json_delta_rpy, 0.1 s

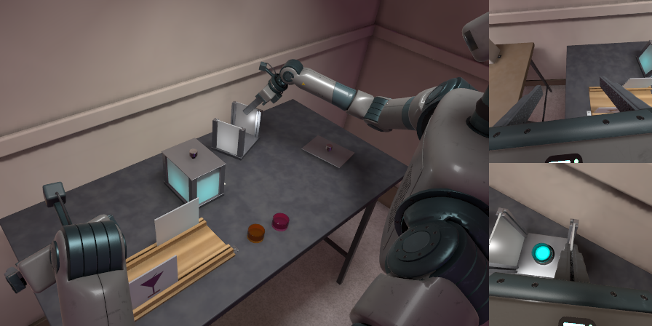R 705 -572 121, 59 -1 -81, -1 -100 0, 3. L 646 374 346, 69 -24 -69, -29 -96 4, 128. Camera 204 622 908, 30 -72 -63, -90 -44 8

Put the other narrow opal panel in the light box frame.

{"right": {"position": {"x": 0.5, "y": 0.3, "z": -0.6}, "grip": 0.00}}
